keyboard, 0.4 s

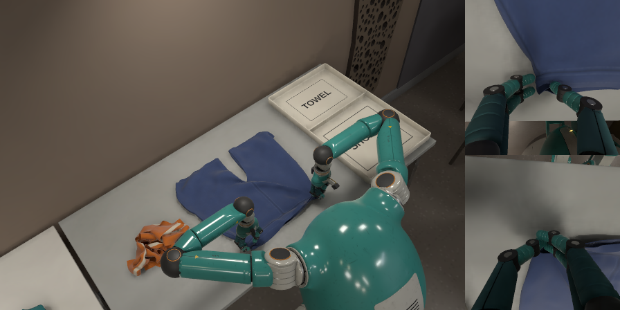R 245 1536 1040, 3 100 -5, -72 -1 -69, 0, tips 0 -2 145, 12 -2 144, -12 8 149. L -43 1539 833, 5 100 -5, 82 -1 57, 23, tips 0 21 146, 12 -20 147, -12 -20 147. Base. Camera 2367, -6 77 63, 100 7 0

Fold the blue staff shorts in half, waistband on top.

L> d8 r9 s16 k5 l3 z2 index 0 -1 0 middle 0 -1 0
